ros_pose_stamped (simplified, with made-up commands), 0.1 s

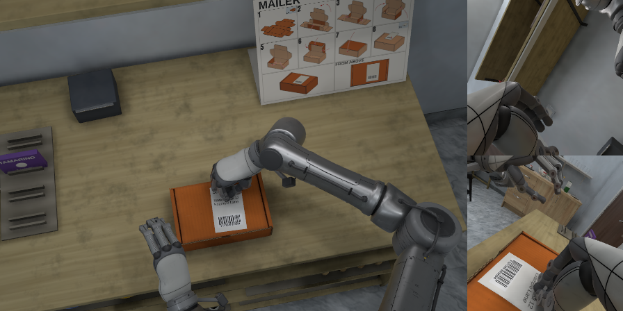R 594 -140 87, -9 14 -99, 1 99 14, 0, tips 18 44 131, 25 55 136, 5 49 132, -11 55 131. L 506 37 188, 86 36 -37, -42 9 -90, 30, tips 15 -27 134, 25 -74 136, 7 -73 135, -11 -74 131. Base. Camera 162 -68 1298, 40 -8 -91, -20 -98 0
right_pose: {position: {x: 0.5943, y: -0.1395, z: 0.0869}, orientation: {x: -0.004, y: -0.997, z: -0.068, w: 0.046}}
right_gripper: {position: 0.0000}
right_thumb: {thumb_x: 0.0177, thumb_y: 0.0439, thumb_z: 0.1308}
right_index: {index_x: 0.0248, index_y: 0.0546, index_z: 0.1356}
right_middle: {middle_x: 0.0055, middle_y: 0.0489, middle_z: 0.1317}
right_ring: {ring_x: -0.0114, ring_y: 0.0548, ring_z: 0.1308}
left_pose: {position: {x: 0.5058, y: 0.0366, z: 0.1876}, orientation: {x: -0.624, y: 0.542, z: -0.251, w: 0.504}}
left_gripper: {position: 0.0299}
left_thumb: {thumb_x: 0.0148, thumb_y: -0.0275, thumb_z: 0.1341}
left_index: {index_x: 0.0247, index_y: -0.0738, index_z: 0.1355}
left_middle: {middle_x: 0.0069, middle_y: -0.0734, middle_z: 0.1353}
left_ring: {ring_x: -0.0110, ring_y: -0.0740, ring_z: 0.1313}
base: {forward: 0.0000, left: 0.0000, turn_left: 0.000}

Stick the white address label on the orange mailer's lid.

right_pose: {position: {x: 0.5939, y: -0.1397, z: 0.0810}, orientation: {x: -0.005, y: -0.996, z: -0.067, w: 0.051}}
right_thumb: {thumb_x: 0.0176, thumb_y: 0.0433, thumb_z: 0.1319}
right_index: {index_x: 0.0247, index_y: 0.0526, index_z: 0.1353}
right_middle: {middle_x: 0.0055, middle_y: 0.0548, middle_z: 0.1357}
right_ring: {ring_x: -0.0116, ring_y: 0.0557, ring_z: 0.1313}
left_pose: {position: {x: 0.5131, y: 0.0608, z: 0.1969}, orientation: {x: -0.624, y: 0.539, z: -0.252, w: 0.507}}
left_gripper: {position: 0.0300}
left_thumb: {thumb_x: 0.0144, thumb_y: -0.0273, thumb_z: 0.1340}
left_index: {index_x: 0.0256, index_y: -0.0738, index_z: 0.1357}
left_ring: {ring_x: -0.0110, ring_y: -0.0741, ring_z: 0.1313}
